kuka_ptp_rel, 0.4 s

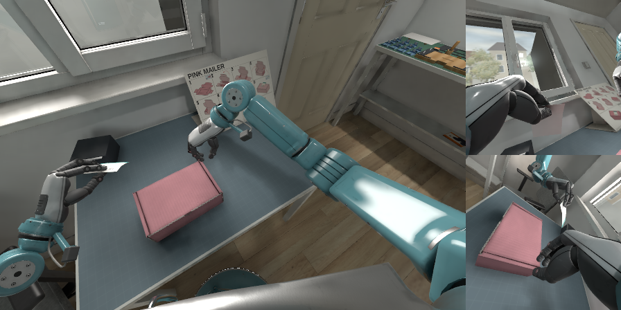R joints 60 8 -45 84 66 -86 -39, 500 26 133, -1 0 -100, -3 100 0, 14, tips 15 32 125, 21 61 126, 4 61 125. L joints 73 85 -119 125 93 61 -11, 451 293 186, 76 -48 -45, -56 -13 -82, 0, tips 15 -43 123, 21 -52 125, 4 -57 124. Torso joints 239. Base. Camera 170 -11 564, 60 -9 -80, -15 -99 0

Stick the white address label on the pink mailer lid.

R: PTP_REL {A1 3.65, A2 -3.49, A3 -0.39, A4 -9.34, A5 1.52, A6 0.22, A7 -6.46}
R: GRIP(13.7)
L: PTP_REL {A1 -2.15, A2 -17.99, A3 -1.39, A4 6.98, A5 13.80, A6 14.88, A7 -22.22}
L: SET_thumb({thumb_x 0.0, thumb_y 2.7, thumb_z 1.8})
L: SET_index({index_x 0.3, index_y -1.8, index_z 0.1})
SET_torso({t1 -1.1})
